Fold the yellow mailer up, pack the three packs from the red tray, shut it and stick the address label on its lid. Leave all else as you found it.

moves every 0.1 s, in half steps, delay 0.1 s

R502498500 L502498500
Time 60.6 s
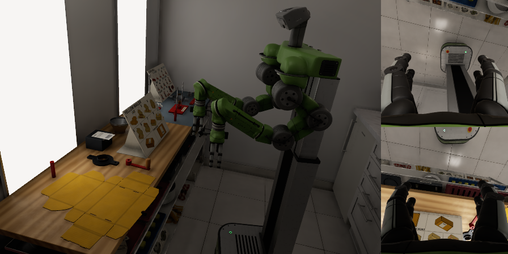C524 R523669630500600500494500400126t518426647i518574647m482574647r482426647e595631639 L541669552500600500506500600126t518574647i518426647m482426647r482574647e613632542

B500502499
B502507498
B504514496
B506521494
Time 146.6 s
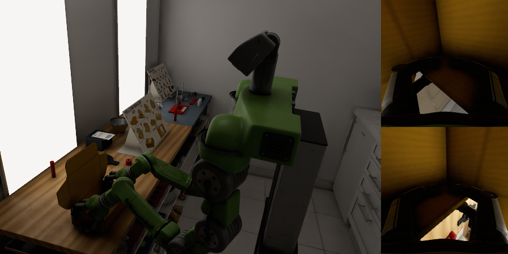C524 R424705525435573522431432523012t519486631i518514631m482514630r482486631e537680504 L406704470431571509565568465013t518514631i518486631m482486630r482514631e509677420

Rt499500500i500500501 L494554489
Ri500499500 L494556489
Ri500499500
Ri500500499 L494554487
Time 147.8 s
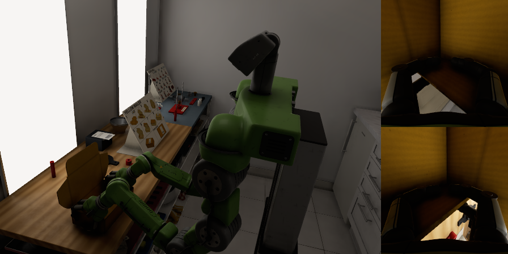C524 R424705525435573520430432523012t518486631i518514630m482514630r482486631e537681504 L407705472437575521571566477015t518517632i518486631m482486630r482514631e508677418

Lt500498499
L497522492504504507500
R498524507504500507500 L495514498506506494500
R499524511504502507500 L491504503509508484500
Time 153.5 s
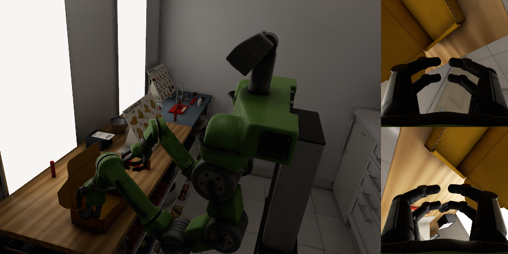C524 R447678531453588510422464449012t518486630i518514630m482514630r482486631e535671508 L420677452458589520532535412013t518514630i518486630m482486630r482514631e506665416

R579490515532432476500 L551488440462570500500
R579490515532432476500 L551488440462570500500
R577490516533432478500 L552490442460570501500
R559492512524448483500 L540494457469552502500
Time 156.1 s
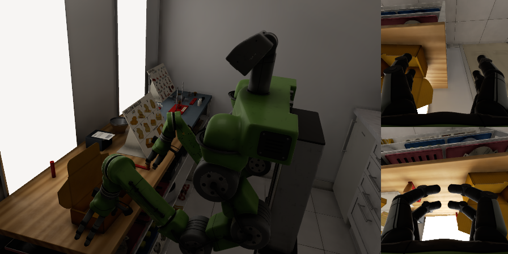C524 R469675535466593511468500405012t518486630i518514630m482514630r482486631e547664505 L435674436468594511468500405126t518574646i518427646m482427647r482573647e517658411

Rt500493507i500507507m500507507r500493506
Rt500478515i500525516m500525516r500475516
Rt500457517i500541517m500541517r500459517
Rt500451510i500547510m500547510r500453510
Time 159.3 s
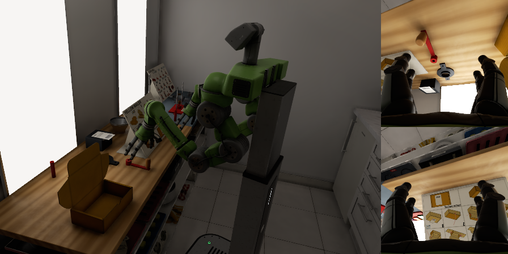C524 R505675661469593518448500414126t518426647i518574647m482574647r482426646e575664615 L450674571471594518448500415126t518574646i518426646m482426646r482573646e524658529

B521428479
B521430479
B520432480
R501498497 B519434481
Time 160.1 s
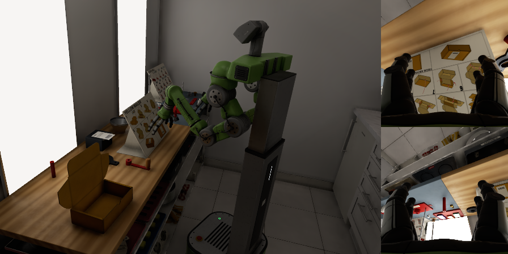C524 R537675727471593522439499421126t518426647i518574647m482574647r482426646e601664676 L471674645473594521438500421126t518574646i518426646m482426646r482573646e541658597

B514453486
B513457488
B511461489
B510466490
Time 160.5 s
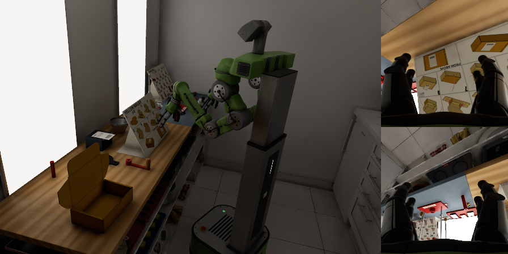C524 R547675746472593523436499423126t518426647i518574647m482574647r482426646e609664689 L479674666474594522435500424126t518574646i518426646m482426646r482573646e546658612

B508472492
B507478493
B505483495
B504489497
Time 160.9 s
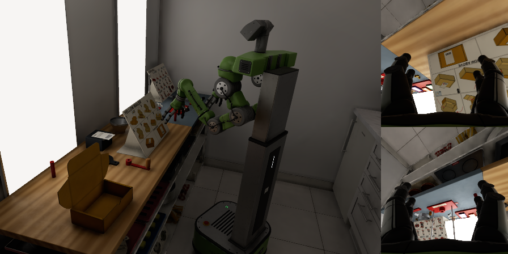C524 R555675759472593523434499425126t518426647i518574647m482574647r482426646e615664701 L485674680474594523434500425126t518574646i518426646m482426646r482573646e550658625

B502494498
B505495498
B515489495
B529479490
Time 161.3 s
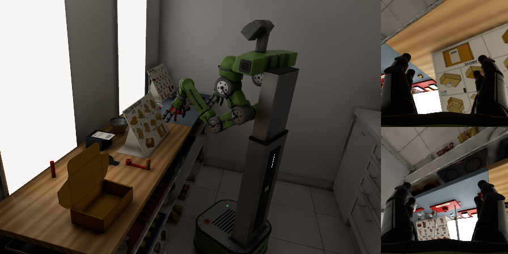C524 R557675762473593524433500426126t518426647i518574647m482574647r482426646e616664706 L486674685474594523433500426126t518574646i518426646m482426646r482573646e551658631

B539471487
B542469486
B537472487
B527480490
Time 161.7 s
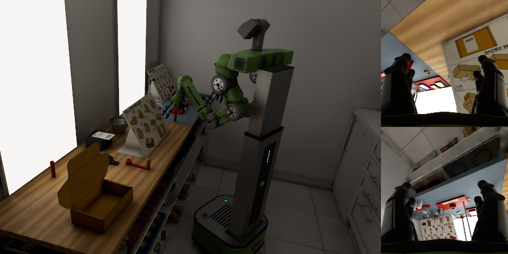C524 R557676784474593525430499428126t518426647i518574646m482574646r482426646e615664725 L483674709475594524430500428126t518574646i518426646m482426646r482573646e546658653

B513490496
hold
B499501500
L500498494501500501500 B501500499
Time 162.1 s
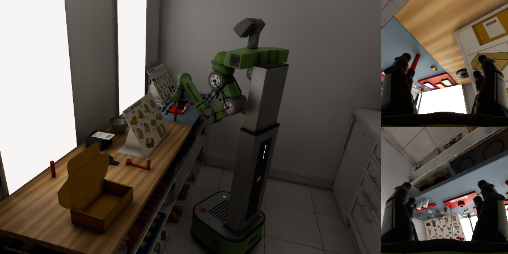C524 R558675791474593525430499429126t518426647i518574646m482574646r482426646e615664729 L483674717476594524429500429126t518574646i518426646m482426646r482573646e546658657

B503498499
B505497499
B505496498
B506496498
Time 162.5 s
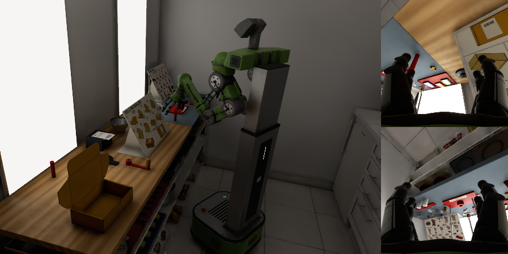C524 R558675791474593525429500429126t518426647i518574646m482574646r482426646e614664730 L483674717475594525429500429126t518574646i518426646m482426646r482573646e545658658

B506495498
B507495498
B507495498
B507495497
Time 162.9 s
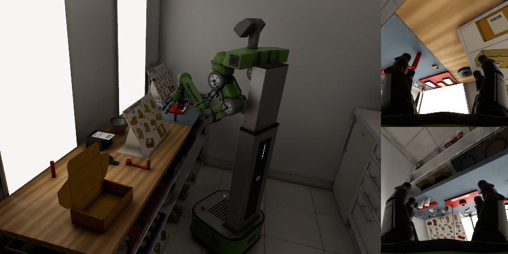C524 R558675795474593526429500430126t518426647i518574646m482574646r482426646e614664734 L483674721475594525429500430126t518574646i518426646m482426646r482573646e545658663

B508494497
L501500499 B509493497
B509493497
B509494497
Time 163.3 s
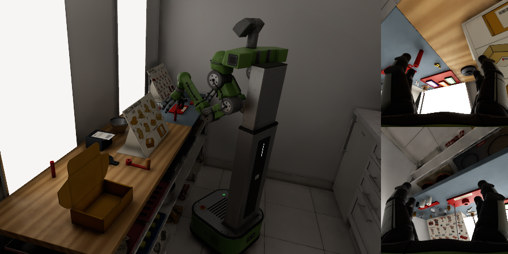C524 R559675800475593526428500430126t518426647i518574646m482574646r482426646e614664738 L482674727476594525428500430126t518574646i518426646m482426646r482573646e544658668

B509494497
B509493497
B509493497
B509494497
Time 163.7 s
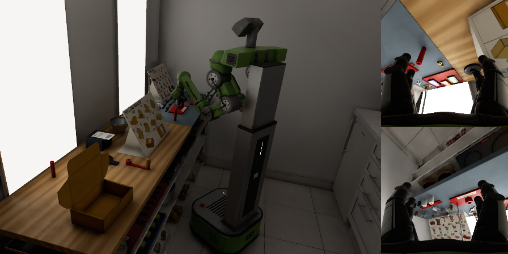C524 R559675804475593526428500431126t518426647i518574646m482574646r482426646e614664742 L482674732476594525428500431126t518574646i518426646m482426646r482573646e544658671

B509494497
B508494497
B508494497
B508494497
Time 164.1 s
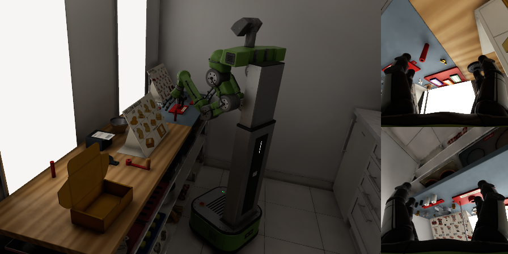C524 R559675809475593526427500431126t518426647i518574646m482574646r482426646e614664747 L482674738476594525427500432126t518574646i518426646m482426646r482573646e543658677

B507495498
B506496498
B505496498
B505496498
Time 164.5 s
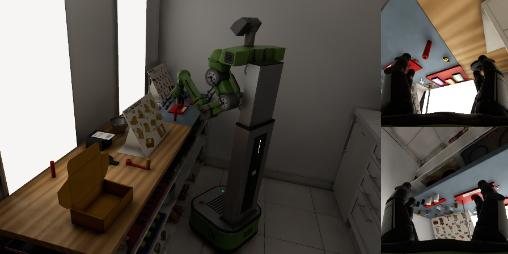C524 R560675813475593526427500432126t518426647i518574646m482574646r482426646e614664750 L482674742476594525427500432126t518574646i518426646m482426646r482573646e542658681

B504497499
B503498499
B502498499
hold
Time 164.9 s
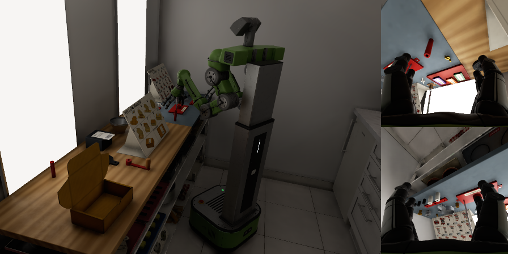C524 R560675815475593526427500432126t518426647i518574646m482574646r482426646e614664751 L482674744476594526426500432126t518574646i518426646m482426646r482573646e542658682

hold
hold
B501500500
hold
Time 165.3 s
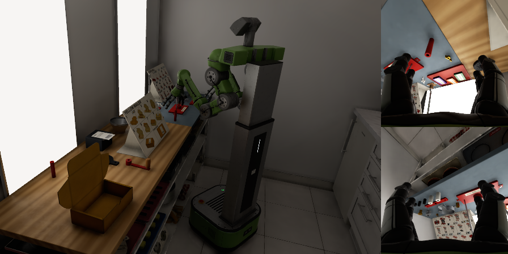C524 R560675815475593526426500432126t518426647i518574646m482574646r482426646e614664752 L482674745476594526426500433126t518574646i518426646m482426646r482573646e542658683

B502499500
hold
B502499499
B502498499
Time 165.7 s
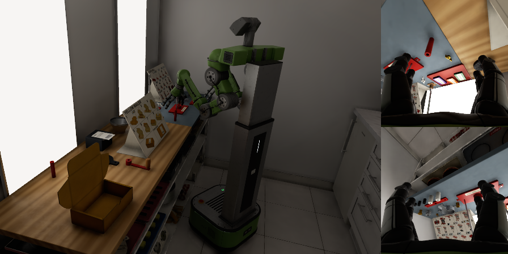C524 R560675816475593526426500432126t518426647i518574646m482574646r482426646e614664752 L482674745476594526426500433126t518574646i518426646m482426646r482573646e542658684

hold
B502498499
B503498499
B504498499
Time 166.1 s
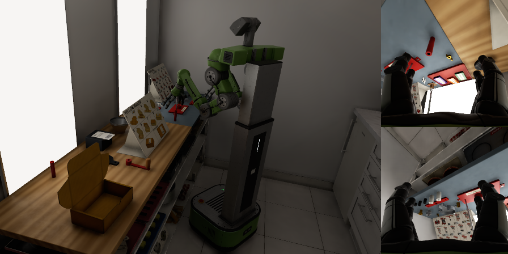C524 R560675817475593526426500433126t518426647i518574646m482574646r482426646e614664754 L482674747476594526426500433126t518574646i518426646m482426646r482573646e542658685

B504498499
B504497499
B504497499
B503497499
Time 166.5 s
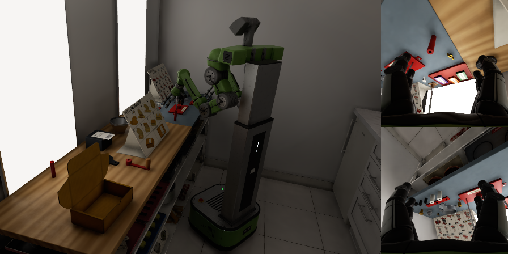C524 R560675819475593527426500433126t518426647i518574646m482574646r482426646e614664755 L481674749477594526426500433126t518574646i518426646m482426646r482573646e541658687

B504497498
B504497498
B504497498
B504497499
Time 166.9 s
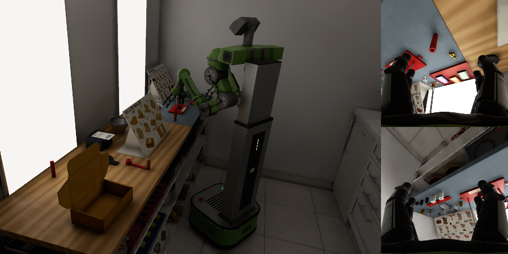C524 R561675821476593527426500433126t518426647i518574646m482574646r482426646e614664757 L482674751477594526425500433126t518574646i518426646m482426646r482573646e541658689

B505497499
B505497498
B505496498
B505496498
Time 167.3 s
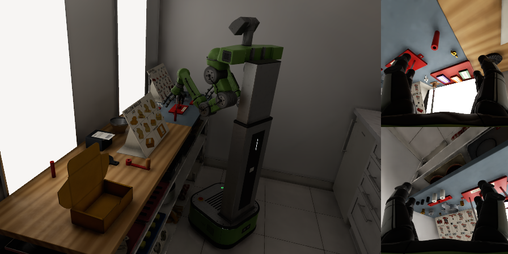C524 R561675823476593527425500433126t518426647i518574646m482574646r482426646e614664759 L482674754477594526425500434126t518574646i518426646m482426646r482573646e541658691

B505497499
B504497499
B504497499
B504496498
